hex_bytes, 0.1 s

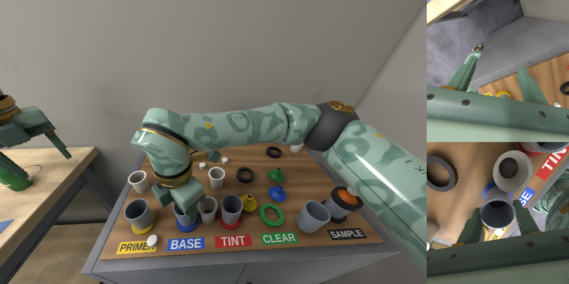R -70 335 173, 1 100 0, 71 0 -71, 49. L -399 247 236, 1 100 0, 60 -1 80, 68. Base. Camera 419, 0 62 79, 100 0 0

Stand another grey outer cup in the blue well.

8027FB8128008008009F080080080080080080062A800800800
